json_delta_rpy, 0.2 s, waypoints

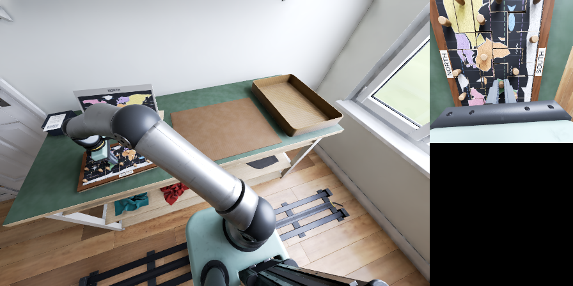R 469 485 35, 0 0 -100, -99 -14 0, 11. Base. Camera 3 128 631, 57 -18 -80, -30 -95 0

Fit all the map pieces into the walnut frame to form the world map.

{"arm": {"position": {"x": 0.0, "y": 0.0, "z": -1.0}, "rotation": {"roll": 0.0, "pitch": -0.1, "yaw": 0.0}, "grip": 0.23}, "base": {"forward": 0.0, "left": 0.1, "turn_left": 0.0}}
